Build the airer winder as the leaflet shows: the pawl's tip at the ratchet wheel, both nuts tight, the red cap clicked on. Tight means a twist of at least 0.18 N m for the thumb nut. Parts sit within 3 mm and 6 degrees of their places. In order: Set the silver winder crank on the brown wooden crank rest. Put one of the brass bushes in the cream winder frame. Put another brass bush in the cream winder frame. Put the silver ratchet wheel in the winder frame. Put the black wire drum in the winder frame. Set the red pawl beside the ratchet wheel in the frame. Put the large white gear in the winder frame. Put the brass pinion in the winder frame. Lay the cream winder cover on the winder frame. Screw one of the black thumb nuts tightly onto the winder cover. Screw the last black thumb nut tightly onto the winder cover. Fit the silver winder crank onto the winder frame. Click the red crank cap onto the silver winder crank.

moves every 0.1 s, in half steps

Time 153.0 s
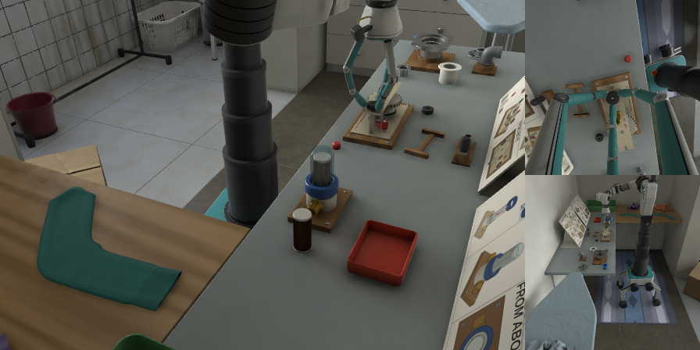C534 R551615485501600500467500594026t500481699i517509699m483510700e488542423

R500450504500498500500t500494500i505503500m494503499e503474493
R502438505500496500500t500494500m494503500
R505440509499486502500i504502500m496502500
R512450512499474502500t500498501i502501501
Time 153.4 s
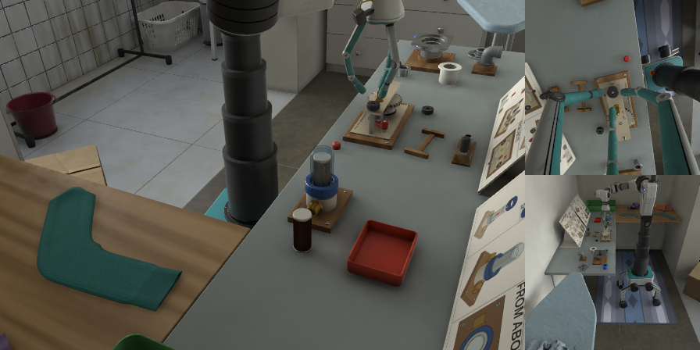C534 R551607485501600500465500594038t500475699i521512699m478513699e490539422

R520470520499456502500
R529488524500440500500
R537506531500422500500
R545516537500408500500
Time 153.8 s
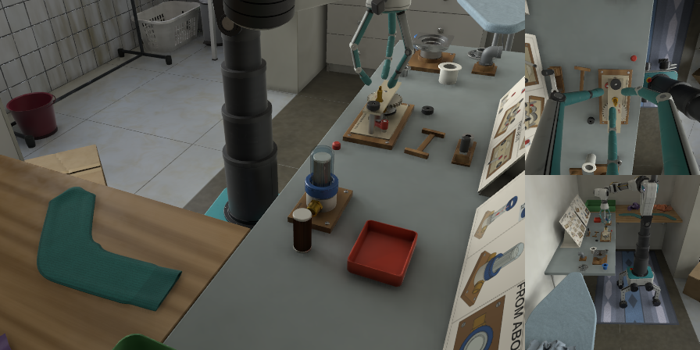C534 R555604488500600500439500579039t500474700i523513700m477513699e496538424

R552524542500394500500
R557526544500384500500
R559528545500378500500
R561528546500376500500e562500533
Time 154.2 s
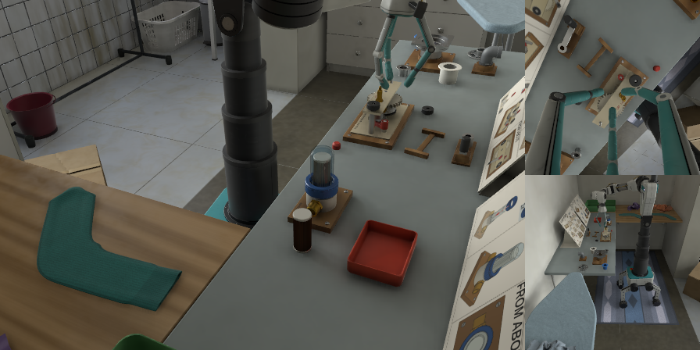C534 R564608495499600500404499529039t500474700i523513700m477513699e507540429

R560528548501374498500e561496535
R560528548501374498500
R558528547501374498500
R560526548501374498500
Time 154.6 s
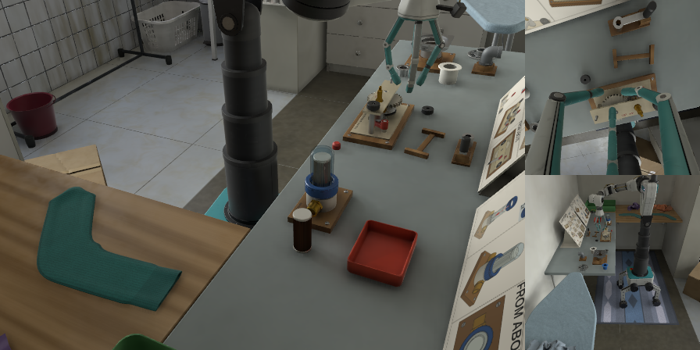C534 R574613502499600500408499460039t500474700i523513700m477513699e517539435

R558526547501378498500
R557526544501382498500
R551524539501394498500
R544524534501408498500
